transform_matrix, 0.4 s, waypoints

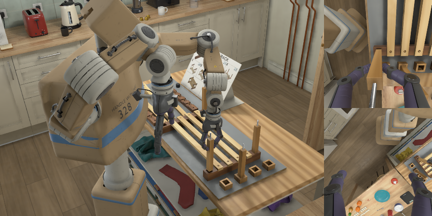R 284 -201 526, 0 0 -100, 0 100 0, 126, tips 0 -74 146, 0 74 147. L 354 201 186, -3 -4 -100, 70 71 -5, 15, tips 0 14 145, 0 -18 146. Base. Camera 555 -1031 1161, -27 81 -53, 96 29 -5
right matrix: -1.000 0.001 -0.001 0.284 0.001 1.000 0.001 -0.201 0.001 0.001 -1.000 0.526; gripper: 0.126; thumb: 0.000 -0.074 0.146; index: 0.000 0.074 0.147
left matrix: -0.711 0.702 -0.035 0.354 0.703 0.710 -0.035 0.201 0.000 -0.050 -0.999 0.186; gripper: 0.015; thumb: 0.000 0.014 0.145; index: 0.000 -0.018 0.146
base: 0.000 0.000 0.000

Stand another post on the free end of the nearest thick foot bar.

left matrix: -0.709 0.704 -0.034 0.353 0.705 0.708 -0.031 0.201 0.003 -0.046 -0.999 0.179; gripper: 0.001; thumb: 0.000 -0.015 0.128; index: 0.000 0.028 0.115
